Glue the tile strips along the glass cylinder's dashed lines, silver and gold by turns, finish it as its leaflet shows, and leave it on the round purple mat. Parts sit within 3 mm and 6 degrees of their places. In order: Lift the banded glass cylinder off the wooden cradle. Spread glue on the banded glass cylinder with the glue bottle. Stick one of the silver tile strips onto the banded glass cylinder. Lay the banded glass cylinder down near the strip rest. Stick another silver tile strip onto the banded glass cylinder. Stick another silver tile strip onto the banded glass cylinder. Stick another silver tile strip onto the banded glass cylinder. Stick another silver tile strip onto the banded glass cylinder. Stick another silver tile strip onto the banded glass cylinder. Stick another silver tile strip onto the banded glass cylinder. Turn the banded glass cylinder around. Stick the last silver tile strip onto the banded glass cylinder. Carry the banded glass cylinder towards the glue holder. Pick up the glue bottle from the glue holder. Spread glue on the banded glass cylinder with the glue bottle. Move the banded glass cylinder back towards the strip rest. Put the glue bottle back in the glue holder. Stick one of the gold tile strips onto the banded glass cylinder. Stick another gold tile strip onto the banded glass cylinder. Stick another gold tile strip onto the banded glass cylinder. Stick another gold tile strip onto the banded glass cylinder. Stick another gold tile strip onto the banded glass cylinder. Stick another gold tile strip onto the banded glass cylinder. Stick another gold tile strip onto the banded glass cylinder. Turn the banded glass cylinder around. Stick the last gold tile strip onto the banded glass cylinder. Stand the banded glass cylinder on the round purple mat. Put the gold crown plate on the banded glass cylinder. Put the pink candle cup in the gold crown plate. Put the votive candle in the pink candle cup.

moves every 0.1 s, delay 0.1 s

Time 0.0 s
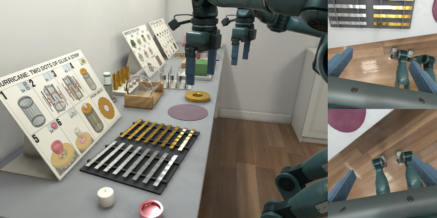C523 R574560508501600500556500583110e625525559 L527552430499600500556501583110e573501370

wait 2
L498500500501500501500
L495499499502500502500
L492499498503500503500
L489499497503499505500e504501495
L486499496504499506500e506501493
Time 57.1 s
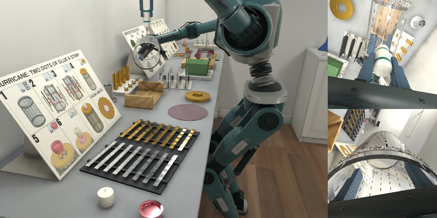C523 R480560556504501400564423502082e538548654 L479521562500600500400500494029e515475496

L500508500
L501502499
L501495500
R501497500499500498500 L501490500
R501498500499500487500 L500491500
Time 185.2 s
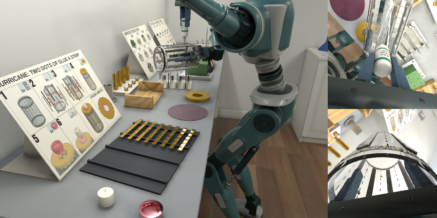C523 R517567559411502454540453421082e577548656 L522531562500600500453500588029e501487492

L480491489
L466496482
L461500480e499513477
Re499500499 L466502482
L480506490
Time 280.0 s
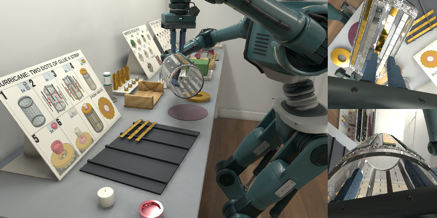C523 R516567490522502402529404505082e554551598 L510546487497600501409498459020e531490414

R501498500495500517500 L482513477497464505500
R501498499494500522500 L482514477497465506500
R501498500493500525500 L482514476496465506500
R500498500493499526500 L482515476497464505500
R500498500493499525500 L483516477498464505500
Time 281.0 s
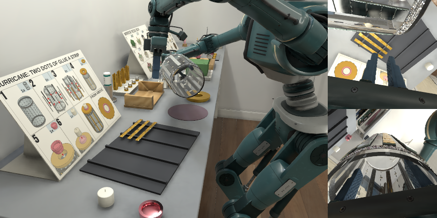C523 R516567490522502402586452518082e557558597 L492564462493598482520484403020e532490409

R500498500 L489535484504465502500
L490539486506467502500
L492543488508468502500
L494545490509469502500e494531481
L495542492509473501500e495531482
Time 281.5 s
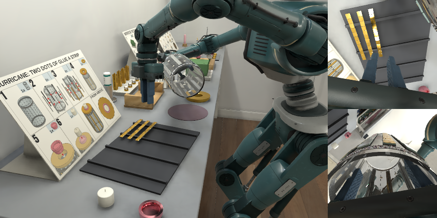C523 R516567490522501402587455519082e557558596 L486583454500599489575493434020e528499406

L496534494507479501500e497523488
L497521497504486501500
L499509499502494501500
hold
hold
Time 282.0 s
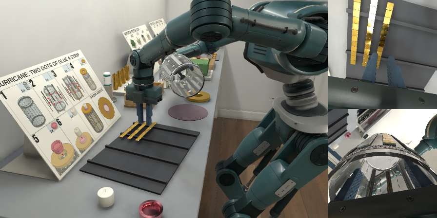C523 R516567490522501402587455519082e557558596 L484599451500600500593500462020e527510400

hold
L500499500
hold
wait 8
L498511501
L497521502500499500500e496516503
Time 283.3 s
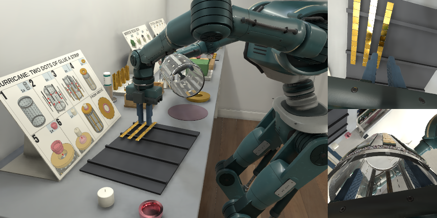C523 R516567490522501402587455519082e557558596 L484599451500600500593500462020e527510400

L497524502e496522501
L498520501e497520500
L500512500e499511499
L500504500e500501500
hold
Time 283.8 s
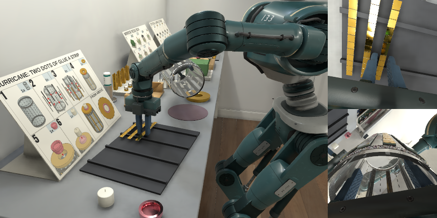C523 R516567490522501402587455519082e557558596 L483609452500600500593500463020e525519401

L500500500500500500488
hold
hold
hold
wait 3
L500487500
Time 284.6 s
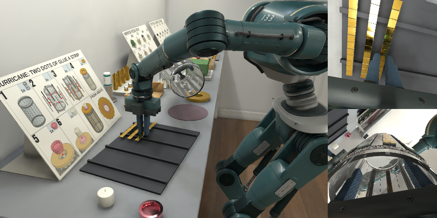C523 R516567490522501402587455519082e557558596 L483609452500600500593500463012e525518401

L501474500500501500500
L502460502500503500500
L504451503500506500500
L504443505500508500500
L505441505500509500500
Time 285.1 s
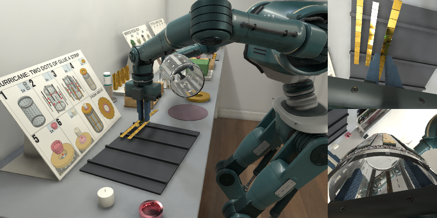C523 R516567490522501402587455519082e557558596 L483593452500600500591500459012e527510398

L506441506500510500500
L506442506500511500500
L506441507500511499500e510474503
L507442508500513499500
L512447512500521500500
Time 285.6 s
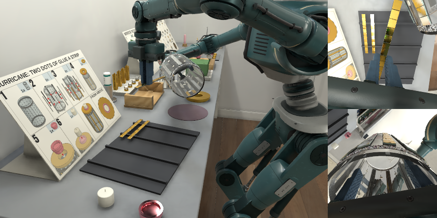C523 R516567490522501402587455519082e557558596 L486561455500600500582501442012e533496397

L516455516500528500500
L519466518500533500500
L520477519500535500500
L521487520500536500500
L520492520500535500500
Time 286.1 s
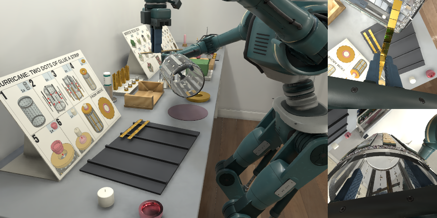C523 R516567490522501402587455519082e557558596 L495539464499600500542501409012e535489401

L520496520500535500500
L520498520501536500500e498499508
L521499520501536500500
L521499520500535500500
L521501520500535500500
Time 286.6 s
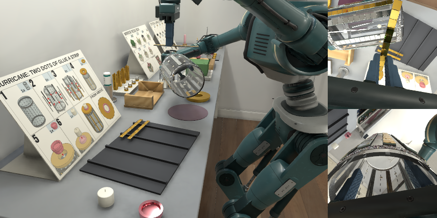C523 R516567490522501402587455519082e557558596 L506537475499600501476501403012e534489405

L520502520500536500500
L520504519501536500500
L520506519501535500500
L521510519500535500500
L520512519500534500500
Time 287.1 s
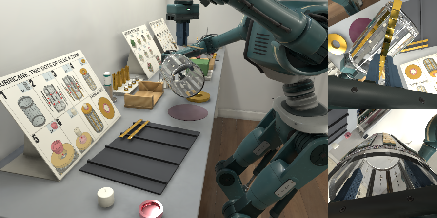C523 R516567490522501402587455519082e557558596 L516539486499600502421501438012e530492412

L516513516501528500500
L512511512501521500500
L507507506500511500500
L503502502500504500500
hold
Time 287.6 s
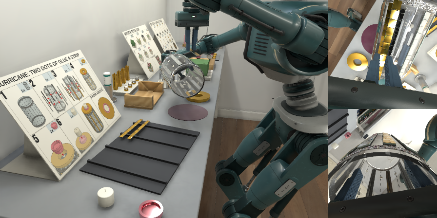C523 R516567490522501402587455519082e557558596 L524544493500600502402500479012e527496418

L500500499
hold
hold
hold
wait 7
L492502499499499501500
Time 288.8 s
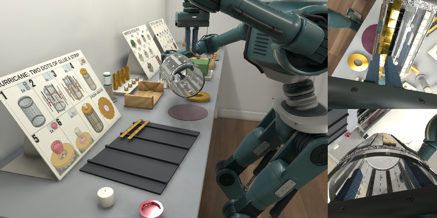C523 R516567490522501402587455519082e557558596 L524545493500600503402500480012e527496417

L483505497e500501500
Re499498500 L479509496498499500500
L480510496
L488511497
L495510499
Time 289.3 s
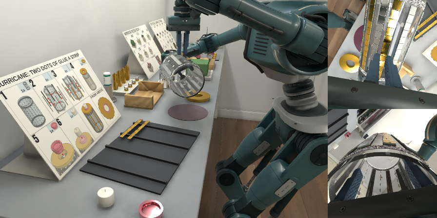C523 R516567490522501402587455519082e556557597 L515548491499600500402500478012e526497418

L500507500
hold
hold
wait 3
L500500500500500500515
L500500500500500500504
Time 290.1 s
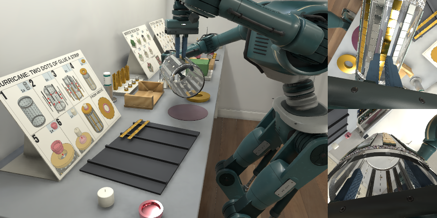C523 R516567490522502402587455519082e556557597 L514551491499600500402499478012e526499417

L499495499500498500500
L498484497499495501500
L493482491499487503504
L487492484498475504500
R500499500498500503500 L482503478498467505500
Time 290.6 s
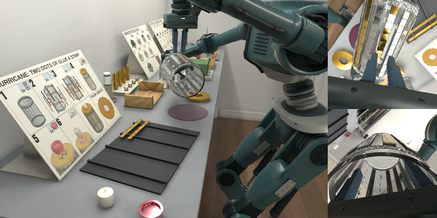C523 R516567490522501402587455519082e556557597 L512545489497600499406496465020e527496416

R500499500496500509500 L480510477498464506500
R501498500495500516500 L481513477498464506500
R501498500494500522500 L482514476497465505500
R500498500493500524500 L481514476497465505500
R500498499493500525500 L481515476498464506500e503498493
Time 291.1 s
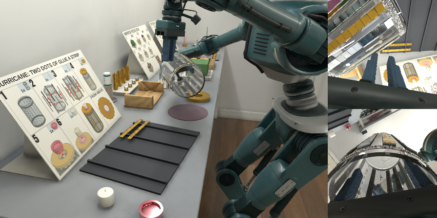C523 R516567490522502402596481521082e557559596 L502551476491599490449487415020e529495410

R500498499493500524500 L482517477498464506500
R501498500494499523500 L482518478498464505500
R500498500494500520500 L482521479500464504500
R500498500495500516500 L482524480501464504500
R501498500496500510500 L483528482502464504500
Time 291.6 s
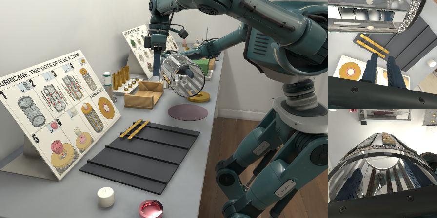C523 R516567490521501402595524521082e559564595 L492562464493598482514483402020e529496408

R501497500497500504500 L483531484503465503500
L483535487504466502500
L484539489506467502500
L485543492508468502500
L485545494509470502500
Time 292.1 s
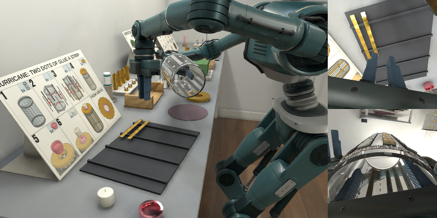C523 R516567490521501402593531521082e559565595 L483581456499599487571491430020e526506405

L486541496508474501500e497522496
R500498500 L489534497507479501500
L493522499505486501500
L497510499503493501500
hold
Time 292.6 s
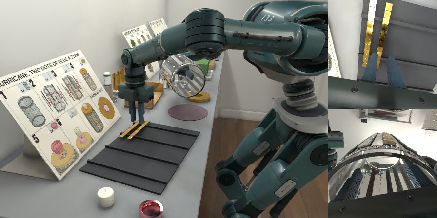C523 R516567490521501402593531521082e559565595 L477599454501600500592499462020e524518403

hold
hold
hold
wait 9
L499510500
L498521501
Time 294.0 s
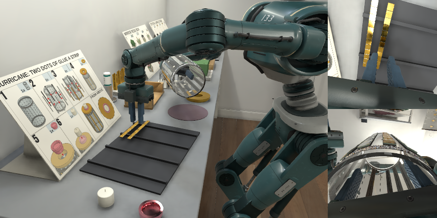C523 R516567490521501402593531521082e559565595 L477599454500600500593500462020e524518402

L498525501499499500500
L498520501
L500512500
hold
L500500500
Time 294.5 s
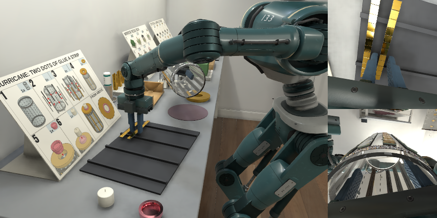C523 R516567490521501402593531521082e559565595 L476609454500600499593500463020e523524405

L500499500500500500487
hold
hold
hold
hold
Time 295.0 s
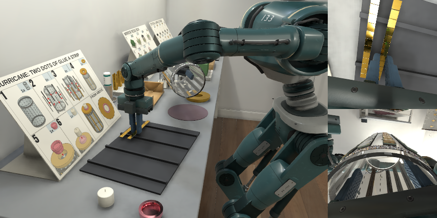C523 R516567490521501402593531521082e559565595 L476609454500600499593500463012e523524405

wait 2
L500487500
L501473501500502500500
L504458503500506500500
L507449505500510500500
L509443507500513500500
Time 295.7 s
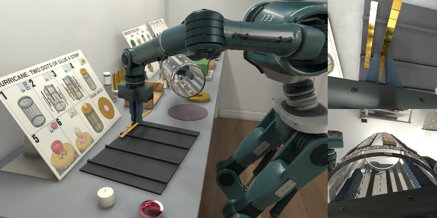C523 R516567490521501402593531521082e559565595 L477595455500600499591500458012e524518403

L511441509500515500500
L511441509500516499500
L511441508500517499500e508471502
L512441509500518500500
L514442511500520500500
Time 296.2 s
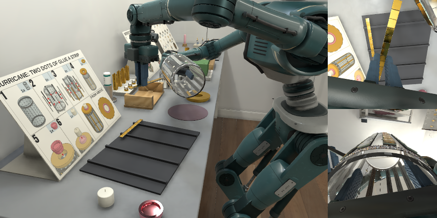C523 R516567490521501402593531521082e559565595 L483564460499600500574500433012e528503401

L518449514499526499500
L521458517499532499500
L523470520500536500500
L524480520500536500500
L525489519500536499500
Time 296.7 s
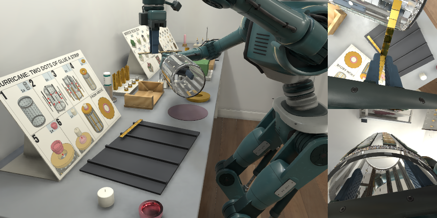C523 R516567490521501402593531521082e559565595 L493541469499600500527500404012e531493405

L525494519500537499500
L524499519500537499500
L524502519500536500500
L525505519500536500500e497501509
L525506519500536499500
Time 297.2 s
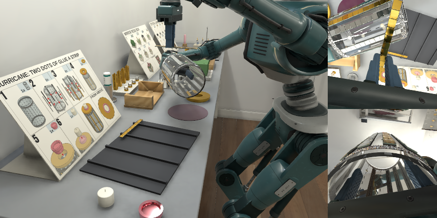C523 R516567490521501402593531521082e559565595 L506539479499600499460499408012e530493409

L525506519500536499500
L524507519500536499500
L524506519501536500500
L523506518501534500500
L520505516500529500500
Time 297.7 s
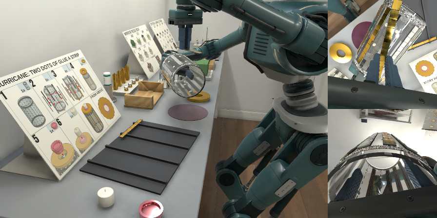C523 R516567490521501402593531521082e559565595 L519543490499600500412499453012e528495415

L515504512500522499500
L508502506500512499500
L503501502500504500500
L501500500
hold
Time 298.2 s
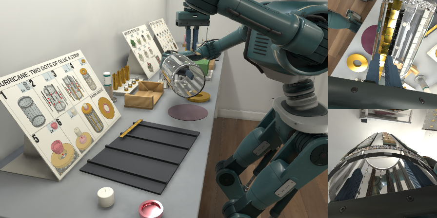C523 R516567490521501402593531521082e559565594 L524544494499600500402499479012e526497420

hold
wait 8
L499500500
L492503498
L484506496500499500500
L479509495501499499500
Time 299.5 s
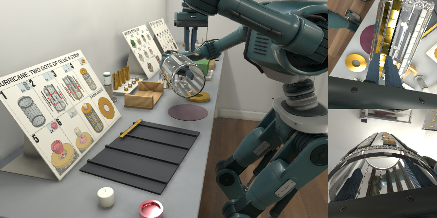C523 R516567490521501402593531521082e559565595 L522545493499600500402499478012e526498419

L480511495
L487511497
L496510499
L500506500
hold
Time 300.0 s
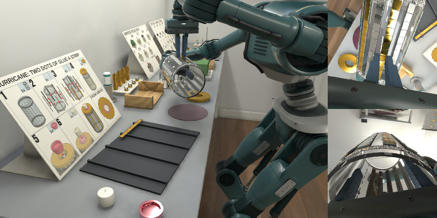C523 R516567490521501402593531521082e559565595 L515551492500600501402500478012e525502417

L500501500500499500500
hold
hold
hold
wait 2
L500500500500500500515
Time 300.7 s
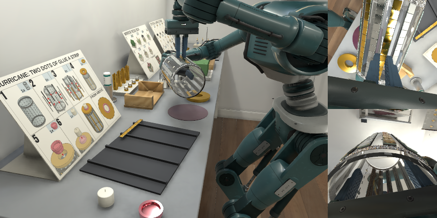C523 R516567490522501402593531521082e559565594 L515551492500600501403500477012e525502417

L500500500500500500504
L501500500
hold
L500495499500499500500
L498485497499495501500
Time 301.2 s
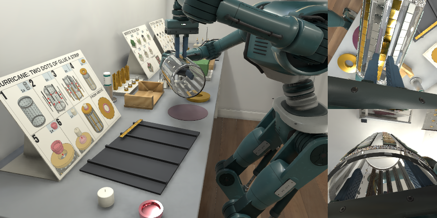C523 R516567490522501402593531521082e559565595 L515551491500600501403500477016e525502417

L493482492499487502504
L487490484498476504500e507486490
R500499499498500503500 L481502478497468505500
R500498499497500509500 L480510476497465506500
R500498500495500515500e501503498 L480513476498464506500
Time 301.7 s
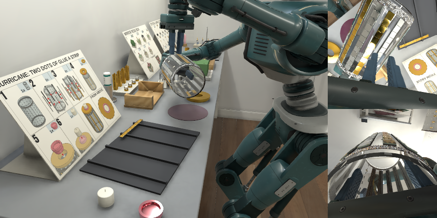C523 R516567490521502402592534521082e559565594 L508547484495600496419494442020e527497414

R501498500494499521500 L481514476497464506500
R501498500493499524500 L481515476497464506500
R500498500493500525500 L480516476497464506500
R500498500493500524500 L480517477498464505500
R500497500493500523500 L480519478499463505500
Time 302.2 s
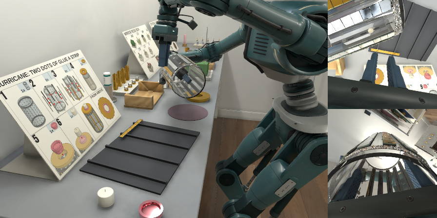C523 R516567490522502402569570517082e560568593 L498555471491599486474484405020e528497408

R500498500494500520500 L480521480499463505500
R500498500495500517500 L480524481500464504500
R501498500496500511500 L479528483502464503500
R501498500497500505500 L478532485503465503500
L478535489504466503500
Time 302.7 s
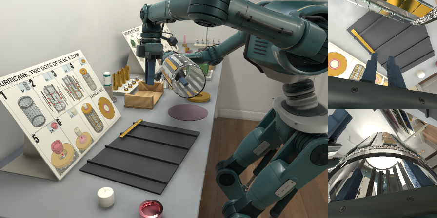C523 R516567490522502402544589511082e562571591 L487568460496598482541485410020e527503406

L478539493506467502500
L477542496508469502500
R500498499 L477544498509471502500e495525502
L479540499508475502500
L483533500507480501500
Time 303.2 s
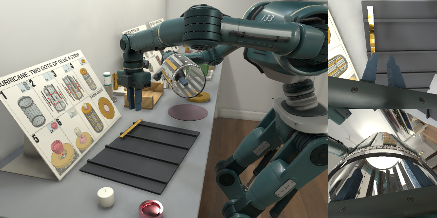C523 R516567490522501402544589511082e562571591 L474591457501600494585496447020e523516407

L489523501505486501500
L495510501
L499501500501499501500
L500499500
hold
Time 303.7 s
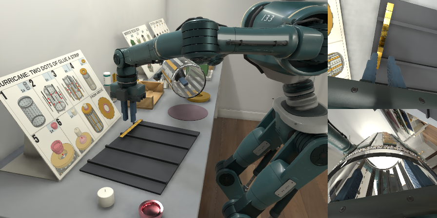C523 R516567490522501402544589511082e562571591 L470599456500600500593500462020e522523408

hold
hold
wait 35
L499510500500499500500
L497520501
L497524501500499500500
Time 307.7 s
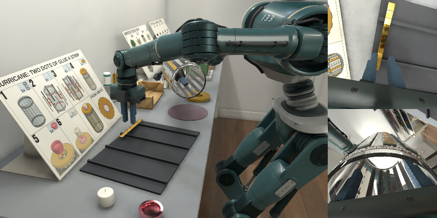C523 R516567490522501402544589511082e562571591 L470602457500600500593500463020e522524408

L498521500
L500512500
L500504500
hold
L500500500500500500488
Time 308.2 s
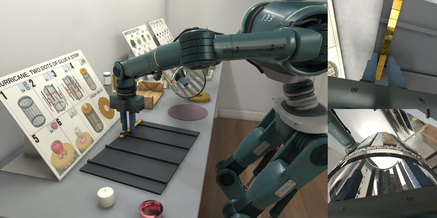C523 R516567490522501402544589511082e562571591 L469609457500600500593500463020e522529410

hold
hold
hold
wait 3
L501497500
L501487500
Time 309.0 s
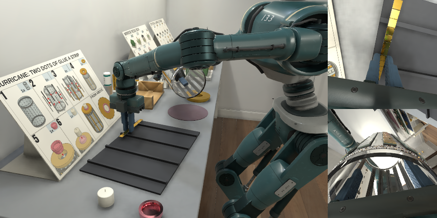C523 R516567490522501402544589511082e562571591 L469609457500600500593500463012e522529410

L502474501500501500500
L506459502500505500500
L510449504500510500500
L514443505500513500500
L516442506500515500500
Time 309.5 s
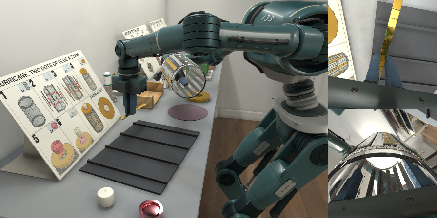C523 R516567490522501402544589511082e562571591 L472589458499600500589501454012e523520407

L517441505500517499500
L518441506499517499500
L518441507499517500500e509470499
L519443508500520500500e509471501
L523449511500526499500
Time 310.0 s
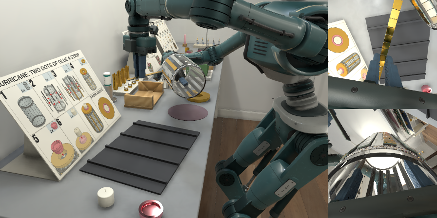C523 R516567490522501402544589511082e562571591 L481558462499600500570501429012e527504403

L526457515500531499500
L528468517500535499500
L527479518500536500500
L527489519500536500500
L526494519500537499500
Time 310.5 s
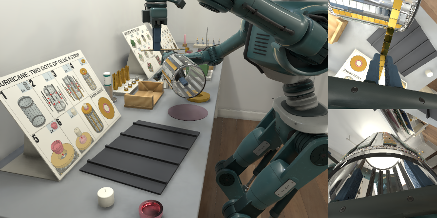C523 R516567490522501402544589511082e562571591 L495540470499600500516500401012e530495405

L526499520500537499500
L525502519500536499500
L525505519500536500500
L525506519500536500500
L525506520500536499500
